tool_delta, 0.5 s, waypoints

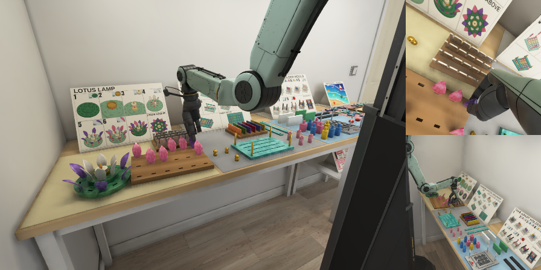R -49 300 753, 20 81 -55, -13 57 81, 0, tips 19 47 148, 22 67 150, 8 52 86, -14 49 77. Base. Camera 357, -1 36 93, 100 2 0

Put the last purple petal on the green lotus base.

R528468467t501509497i501491497m500500493r500501494 B500500500
